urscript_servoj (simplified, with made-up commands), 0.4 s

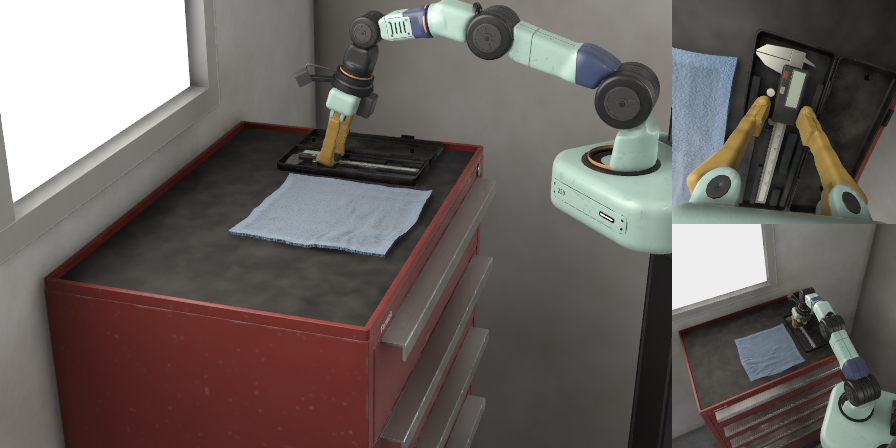R joints 49 62 40 1 60 -4, 372 -360 28, 20 -22 -95, -72 -69 0, 35. Torso joints 780. Camera 1143 1235 693, -40 -82 -41, -90 44 -1
servoj([0.8634, 1.0844, 0.7029, 0.0156, 1.0535, -0.0670])
rq_move(165)
set_torso([0.780])

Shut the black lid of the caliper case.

servoj([0.8754, 1.0351, 0.6856, 0.0323, 1.1341, -0.0671])
rq_move(193)
